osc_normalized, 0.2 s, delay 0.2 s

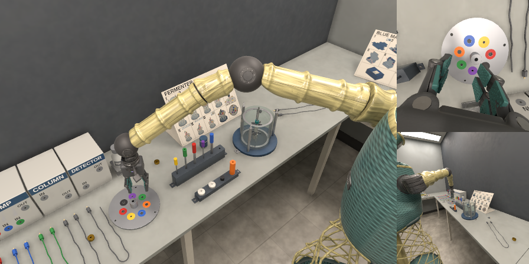R 935 78 130, -1 0 -100, 90 44 -1, 54. Base. Camera 426 694 1112, 26 -68 -68, -94 -33 -3

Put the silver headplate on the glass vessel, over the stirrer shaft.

[0.034, 0.046, -0.035, 0.000, 0.000, 0.000, 0.04, 0.000, 0.000, 0.000]
